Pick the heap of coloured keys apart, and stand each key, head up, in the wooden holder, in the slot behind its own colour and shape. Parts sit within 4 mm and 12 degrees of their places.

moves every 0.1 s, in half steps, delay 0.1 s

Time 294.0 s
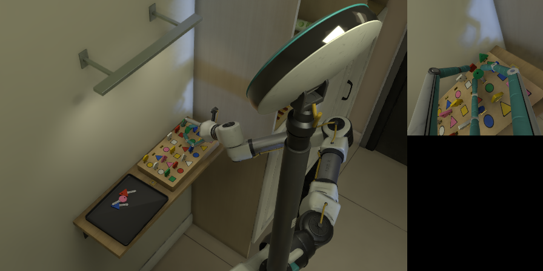C548 R497856582446559560565575486031t500479699i520510699m480511699e626799527

R489504487496518462500
R488506489496516462500
R490508493494514468500
R494510495492512477500
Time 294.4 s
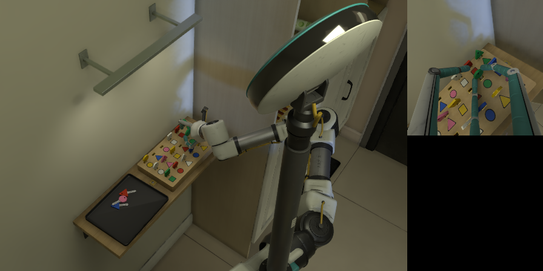C548 R496858580466570563577559477031t500479699i520510699m480511699e613792529

R497510498492510484500
R497508498492508487500
R498504499494506491500
R498500496
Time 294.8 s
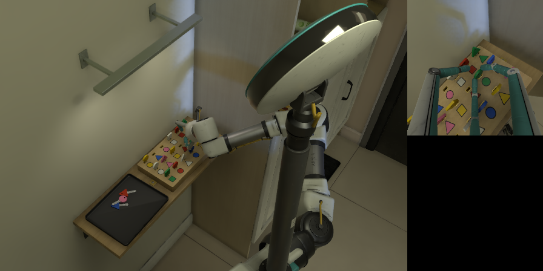C548 R496860580476575561581550470031t500479699i520510699m480511699e604788530

R500498497
hold
hold
hold
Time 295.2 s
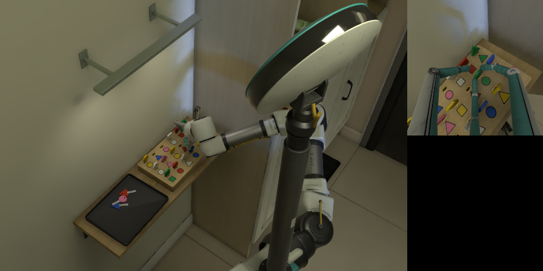C548 R496861580478576561582549469031t500479699i520510699m480511699e602787530

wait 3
R499496494t500497500i500501499m500501500
R498492493t500494501i503503500m498502501
R494484491t500494501i504503501m497503501
R489468485i503503500
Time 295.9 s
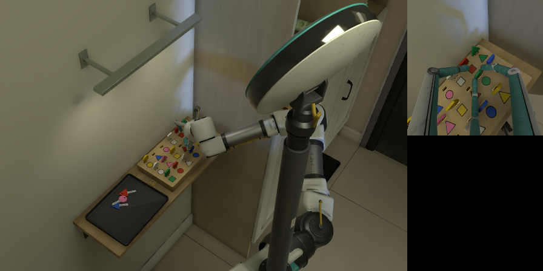C548 R496860580478576561582549469035t500476699i521511699m479512699e602787530

R478454472496506502500i502501500
R459448448485526511500e453464493
R438448425473546520500e418458490
R421460408469558522500
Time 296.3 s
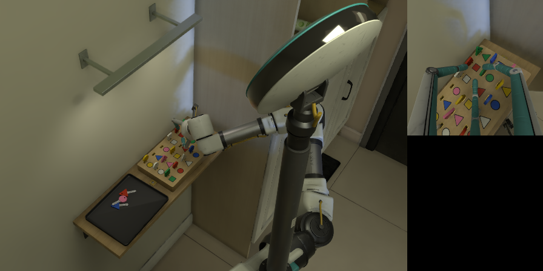C548 R493855576479578559579549464042t500473700i524514699m477514700e599783530

R416472398467558521500
R414484397473556517500
R415492396475552517500e389486478
R414498397478550513500
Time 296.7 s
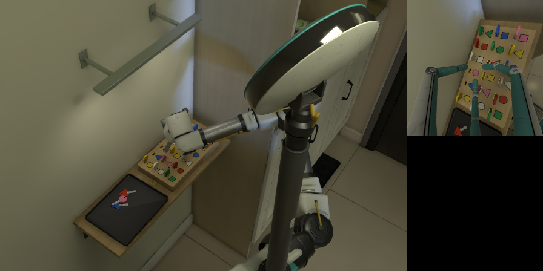C548 R480850560487585550555548432042t500473700i524513699m477514700e581778527

R414502397479550512500
R414508397480550510500
R414512397480550510500e389506458
R417518397482552511500
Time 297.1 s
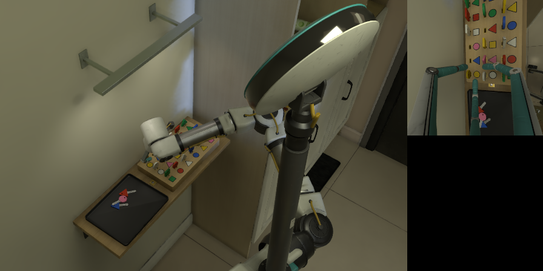C548 R466851542494591542529542414042t500473700i524513699m477514700e561777522

R417522400483554510500
R417528400482560507500
R418536405482564507500e390530437
R423552412484568505500
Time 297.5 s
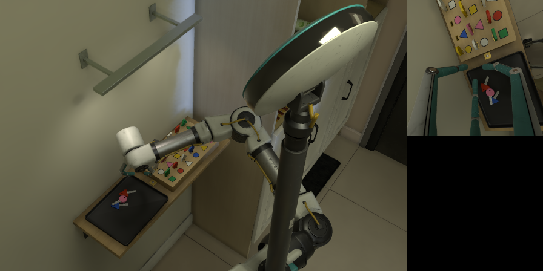C548 R452855525501595532497533405042t500473700i524513699m477514700e542779513

R435562423484568505500
R457558446488550503500
R478542472
R494522491
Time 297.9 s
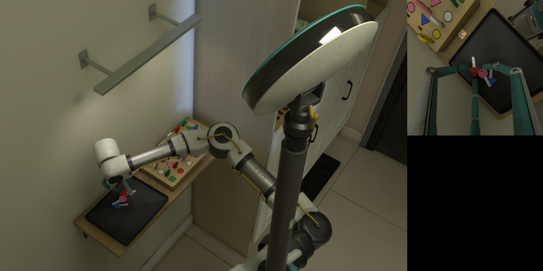C548 R441865511509597521461523411042t500473700i524513699m477514700e526786503

hold
R501502498
hold
hold
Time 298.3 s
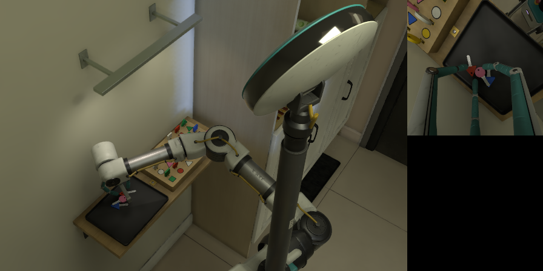C548 R440868510510598520458522412042t500473700i524513699m477514700e525788503

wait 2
R500506497
R500512497
R501520496
R501520496
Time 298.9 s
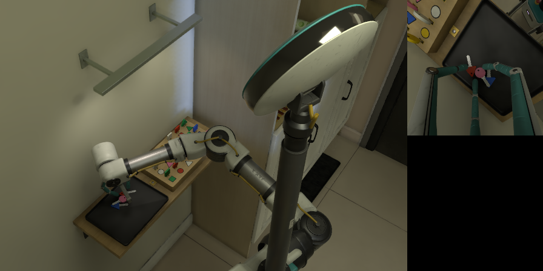C548 R440869510510598520458522412042t500473700i524513699m477514700e525789503

R501516496
R500510497t500503500i498499500m503498500
R498504496t500509500i493496500m505497500
Rt500506500i490495500
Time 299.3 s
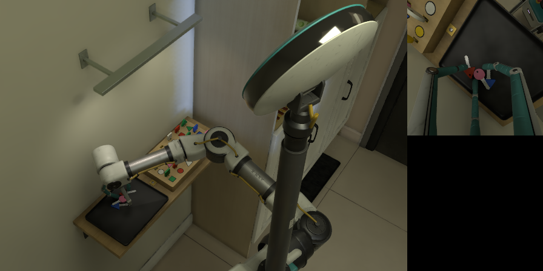C548 R440872510509598520458522412041t500473700i524513699m477513700e525790504

Rt500506500i496498500m505498500
Rt500502499i498500499m504499499
hold
hold
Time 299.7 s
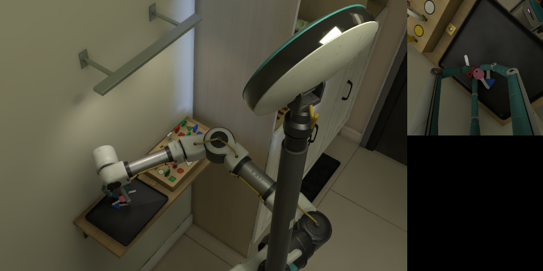C548 R440872510509598520458522412029t500482699i520510700m480510700e525791503

R502496497
R502492497
R500484497
R500476497
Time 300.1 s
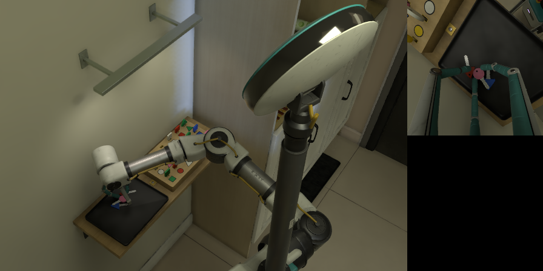C548 R440872510509598520458522412029t500482699i520510699m480510699e525791504

R500468497e496484492
R501464496
R500468497
R501476496
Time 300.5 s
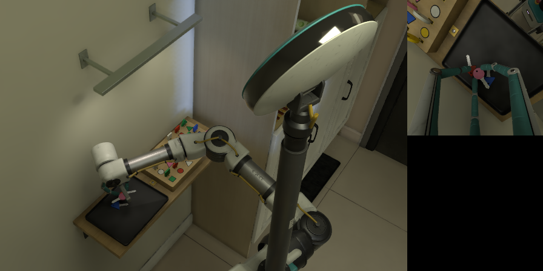C548 R440868510509598520458522412029t500482699i520510699m480510699e525788503

R500486497
hold
hold
hold
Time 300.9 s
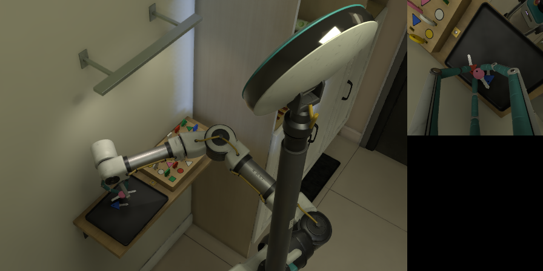C548 R440865510510598520458522412029t500482699i520510699m480510699e525787503

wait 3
R514492495
R530488490498500499500
R556490484494500501500
R573498482490500500500
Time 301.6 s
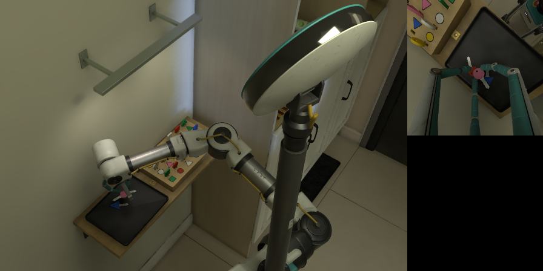C548 R443864509510598519458522412029t500482699i520510699m480510699e527786504

R567522482e554500545
R549542487493500500500e536512532
R525548489
R510536493
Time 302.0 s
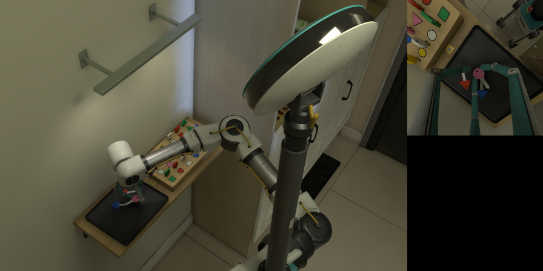C548 R453868507509598515458517411029t500482699i520510699m480510699e536785512

R504520495
R501510496
hold
hold
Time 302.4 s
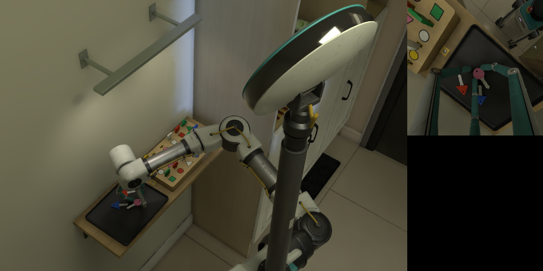C548 R454872506509599514458517411029t500482699i520510699m480510699e537787513

hold
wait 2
R502496497t500497501i499501500m501501500
R502492497t500494501i501502500m498502500
R501486496t500492500i503503500m496504500
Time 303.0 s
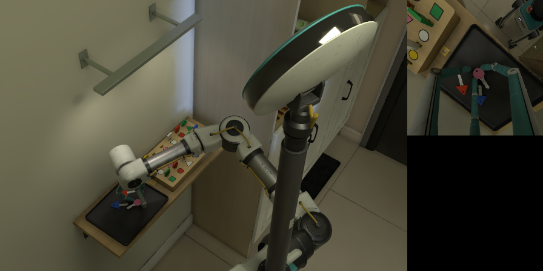C548 R454872506509599514458517411030t500481699i520511699m480510699e537787513

R500474497500496500500t500494500i503503500m496503500
R500464497498486499500
R501460498494456495500
R504464498486422492500e513500509
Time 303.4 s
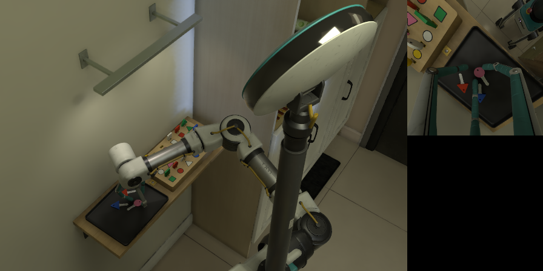C548 R454869506509599514460517410042t500473699i524514699m476514699e538786513

R506474499483396490500e517504515
R506482499482384491500
R507492498483382493500
R505498496484380495500e519524519
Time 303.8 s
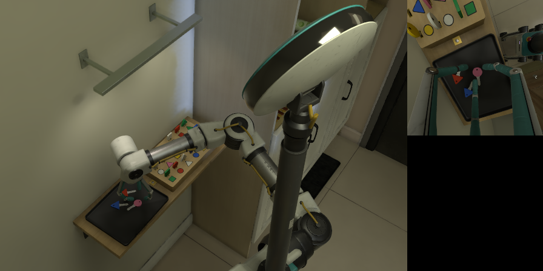C548 R455864506507599510511509401042t500473699i524514699m476514699e540786515

R507508498485382497500
R504514498487386498500
R504522498488410499500
R501522498493438500500
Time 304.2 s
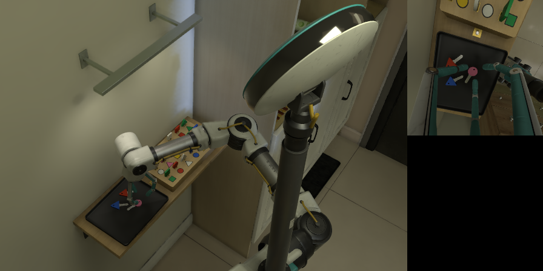C548 R456865506505600505572500431042t500473699i524514699m476514699e543790518

R502516497497466500500
R501508496
R501504496500496500500
R500502497
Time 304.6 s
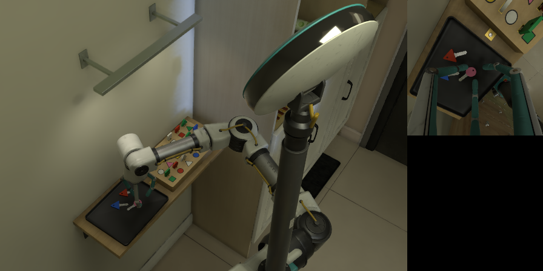C548 R456868506504600503588498453042t500473699i524514699m476514699e544794519

hold
hold
hold
R500504497
R501510496
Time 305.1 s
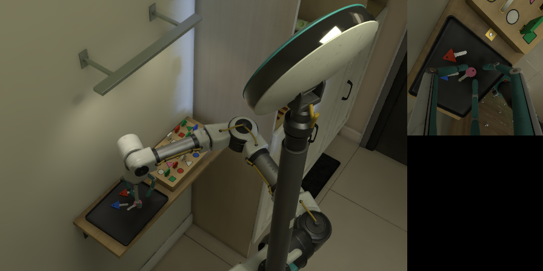C548 R456869506504600503588498453042t500473699i524514699m476514699e544794519

R501518496e497506500
R501518496
R500514497
R500508497t500503500i498498500m502499500
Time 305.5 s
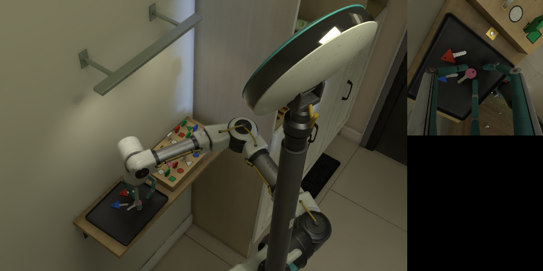C548 R456872505504600503588498453042t500473699i524514699m476514699e544795519

R498504496t500508500i493496500m507496500
Rt500501500i499499500m501499500
Rt500501500i498499500m503498500
Rt500502499i498499499m503498499
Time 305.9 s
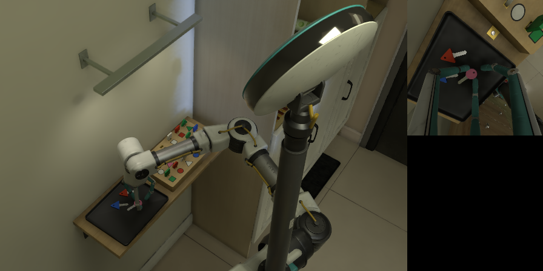C548 R456873505504600502588498453035t500477699i521512700m479513699e544795519

Rm503498500
R500498497
R500496497t500502500
R500492497
